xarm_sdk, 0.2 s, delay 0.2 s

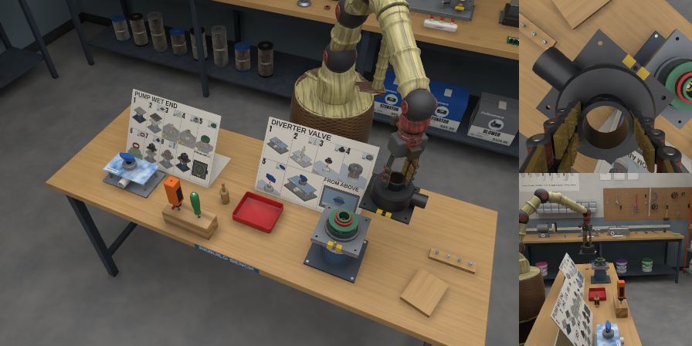R 649 119 327, -1 1 -100, 31 -95 -1, 55. Base. Camera 1516 -243 1259, -69 -4 -72, -4 100 -2
arm.set_servo_cartesian([648.7, 118.7, 327.3, -179.5, 0.3, 17.8])
arm.set_gripper_position(353)
base.move(0.0, 0.0, 0.0)

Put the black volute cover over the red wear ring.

arm.set_servo_cartesian([685.0, 22.9, 332.6, -180.1, 0.1, 19.1])
arm.set_gripper_position(283)
